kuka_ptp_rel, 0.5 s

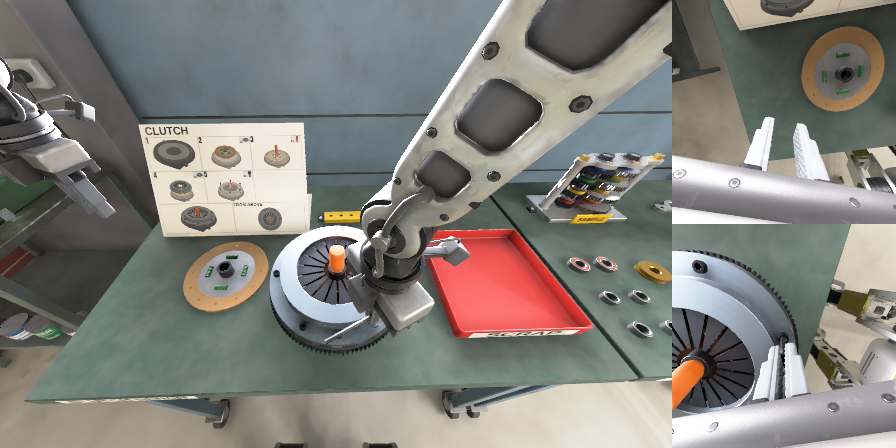R joints 153 -13 -146 132 -16 20 115, 269 -61 144, 0 0 -100, -89 -45 0, 5. L joints 78 72 -62 95 -92 107 1, 419 419 233, 0 0 -100, -34 -94 0, 24. Torso joints 465. Base. Head 0 45. Camera 121 0 491, 71 0 -71, 0 -100 0

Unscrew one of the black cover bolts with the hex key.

R: PTP_REL {A1 -1.16, A2 2.51, A3 0.06, A4 0.31, A5 -3.40, A6 -0.05, A7 4.13}
R: GRIP(0.4)
L: PTP_REL {A1 0.02, A2 0.08, A3 0.03, A4 0.02, A5 0.05, A6 0.02, A7 -0.05}
